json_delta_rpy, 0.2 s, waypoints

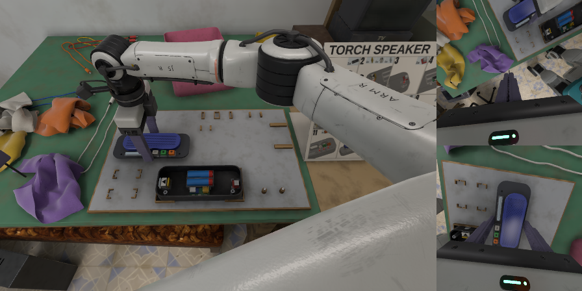R 534 26 37, 0 0 -100, 94 -34 0, 83. L 435 246 228, 0 0 -100, -63 -78 0, 2. Base. Head -21 54. Camera 138 -26 513, 55 -21 -81, -35 -94 0

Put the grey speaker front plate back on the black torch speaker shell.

{"right": {"position": {"x": 0.2, "y": -0.1, "z": 1.0}, "rotation": {"roll": 0.0, "pitch": -0.1, "yaw": 0.0}, "grip": 0.57}, "left": {"grip": 0.00}, "head": {"pan": -0.1, "tilt": 0.0}}
